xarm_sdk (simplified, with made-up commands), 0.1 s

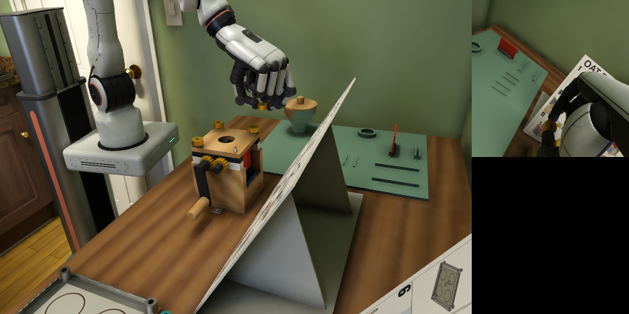R 600 -219 179, 0 -1 -100, 99 -16 0, 8, tips 24 44 154, 25 83 157, 9 64 89, -14 61 80, -31 59 72. Base. Camera 763 -972 463, -26 85 -46, 96 27 -6
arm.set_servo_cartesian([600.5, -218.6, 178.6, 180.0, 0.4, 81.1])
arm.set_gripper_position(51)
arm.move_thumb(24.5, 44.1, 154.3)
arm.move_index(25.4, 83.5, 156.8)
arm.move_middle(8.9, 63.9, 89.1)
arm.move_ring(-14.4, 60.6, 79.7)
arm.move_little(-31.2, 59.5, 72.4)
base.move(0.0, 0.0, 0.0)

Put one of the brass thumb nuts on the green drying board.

arm.set_servo_cartesian([610.8, -164.8, 178.6, 180.0, 0.0, 81.2])
arm.set_gripper_position(0)
arm.move_thumb(24.7, 50.1, 152.3)
arm.move_index(26.4, 77.7, 154.2)
arm.move_middle(8.9, 63.9, 89.0)
arm.move_ring(-14.7, 60.9, 79.5)
arm.move_little(-30.7, 59.4, 72.3)
base.move(-0.1, 0.1, 0.0)
